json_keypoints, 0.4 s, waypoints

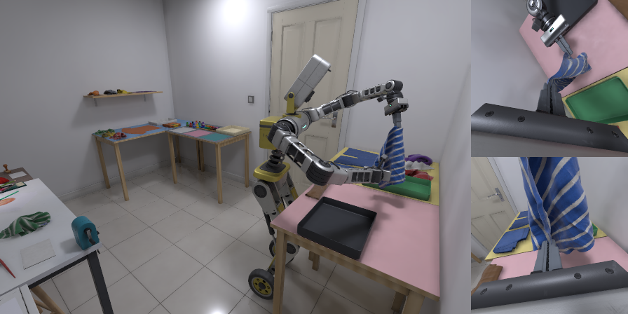R 501 30 953, 16 96 -24, 99 -16 2, 2. L 539 108 1176, 22 -45 -87, -42 76 -50, 2. Base. Camera 428 -1255 1429, -49 80 -34, 86 51 -2
{"right": {"points": [482.2, -85.0, 981.8, 490.5, 31.7, 952.9, 512.0, 28.2, 953.3]}, "left": {"points": [512.6, 162.3, 1279.7, 534.7, 116.6, 1170.4, 543.8, 100.2, 1181.3]}, "base": [0.0, 0.0, 0.000]}

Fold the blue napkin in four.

{"right": {"points": [475.2, -95.8, 1026.5, 486.6, 13.8, 977.2, 510.5, 9.2, 978.7]}, "left": {"points": [511.7, 178.6, 1281.0, 533.2, 131.4, 1172.4, 543.6, 117.5, 1182.3]}, "base": [-0.3, 0.0, 0.000]}
